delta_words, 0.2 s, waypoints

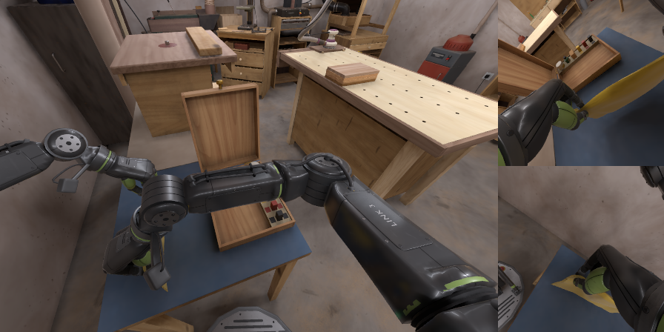R -227 444 122, 0 100 0, -95 0 -31, 0, tips 15 37 125, 17 50 125, 6 45 63, -10 43 56, -22 42 51. L -290 446 326, -1 100 -1, -95 -1 -31, 0, tips 16 -39 123, 17 -53 124, 6 -45 62, -10 -43 56, -22 -42 51. Base. Camera 579, 0 71 70, 100 0 0

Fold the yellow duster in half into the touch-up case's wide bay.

R right 15 up 31 away 10 tipright 1t504530487i506470484m500499501r500500500l500500500 L right 15 up 32 away 9 tipaway 0t502477490i504521489m500501501r499501501l500500500 B500500500
